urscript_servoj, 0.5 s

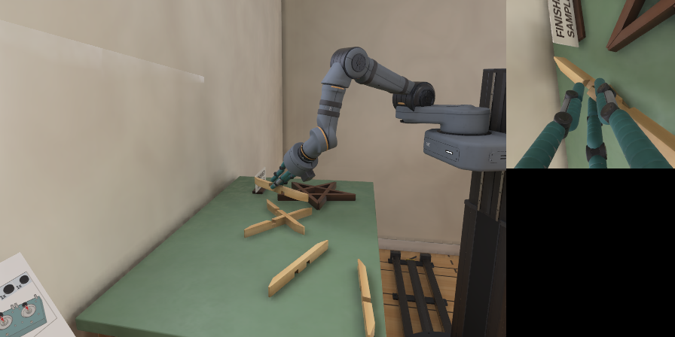R joints 36 -58 59 107 103 -56 -152, 645 -149 94, 44 -63 -64, -89 -23 -39, 19. Torso joints 869. Base. Camera 768 1199 486, -3 -97 -24, -100 4 -3
servoj([0.6284, -1.0044, 1.0369, 1.8721, 1.8012, -0.9813, -2.6559])
rq_move(217)
set_torso([0.869])
set_base([0.000, 0.000, 0.0000])

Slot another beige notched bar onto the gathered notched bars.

servoj([0.9330, -1.2743, 1.0268, 1.9998, 0.9762, -0.9056, -2.4682])
rq_move(255)
